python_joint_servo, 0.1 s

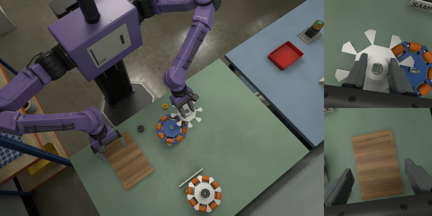R joints 131 72 50 133 49 84 44, 468 -266 189, 45 -5 -89, -10 -99 0, 94. L joints 117 34 58 115 53 70 63, 534 101 157, 49 -2 -87, -5 -100 -1, 39. Torso joints 765. Base. Camera 755 -202 1133, -30 21 -93, 64 76 -3
right.servo_j([2.287, 1.260, 0.874, 2.325, 0.858, 1.462, 0.767])
right.gripper.move(0.094)
left.servo_j([2.045, 0.599, 1.008, 2.002, 0.927, 1.226, 1.107])
left.gripper.move(0.039)
torso.move(0.765)
base.move(0.000, 0.000, 0.000)

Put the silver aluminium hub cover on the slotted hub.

right.servo_j([2.288, 1.262, 0.874, 2.326, 0.859, 1.461, 0.767])
left.servo_j([1.987, 0.362, 1.083, 1.865, 0.939, 1.286, 1.204])
left.gripper.move(0.026)
